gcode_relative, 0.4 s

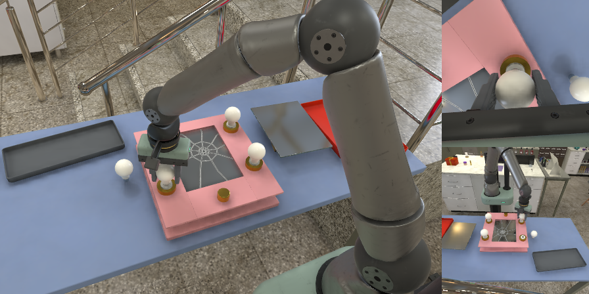R 448 269 970, 0 0 -100, 47 88 0, 45. Base. Camera -72 414 1626, 62 -34 -71, -41 -91 8

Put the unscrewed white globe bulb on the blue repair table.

G91 G1 X0.4 Y-0.4 Z1.7 A0.2 B-0.2 C48.0 S41.4
